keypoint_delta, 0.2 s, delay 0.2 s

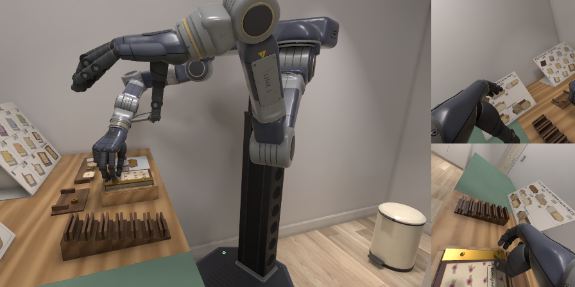R -296 280 680, -1 99 -11, -12 -11 -99, 27, tips 15 26 124, 24 68 126, 6 68 125, -10 40 66, -21 39 60. L -152 33 404, -47 87 17, 88 44 16, 96, tips 15 12 123, 21 -106 124, 4 -106 125, -13 -107 122, -28 -104 102. Base. Camera 371, 0 25 97, 100 -2 0

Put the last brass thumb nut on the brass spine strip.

R473480492510499509488501505t500500500i500500500m500500500r500500500l500500499 L500500500 B500500500
